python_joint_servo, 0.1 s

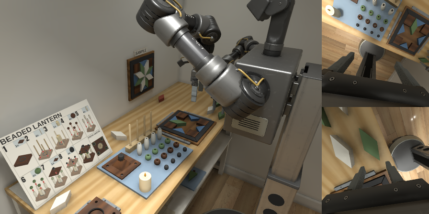R joints 87 62 -119 134 -67 -22 81, 319 -371 69, -1 0 -100, -97 24 1, 55. L joints 126 8 -88 138 -66 29 -124, 299 59 353, 0 0 -100, 18 -98 0, 110. Torso joints 785. Base. Camera -61 939 779, 47 -75 -47, -84 -54 3
right.servo_j([1.526, 1.083, -2.085, 2.333, -1.164, -0.383, 1.419])
right.gripper.move(0.055)
left.servo_j([2.205, 0.148, -1.532, 2.400, -1.160, 0.505, -2.161])
left.gripper.move(0.110)
torso.move(0.785)
base.move(0.000, 0.000, 0.000)

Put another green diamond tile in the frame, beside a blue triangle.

right.servo_j([1.530, 1.209, -2.079, 2.298, -1.156, -0.359, 1.304])
left.servo_j([2.205, 0.151, -1.533, 2.400, -1.160, 0.505, -2.164])
base.move(0.000, 0.000, -0.001)
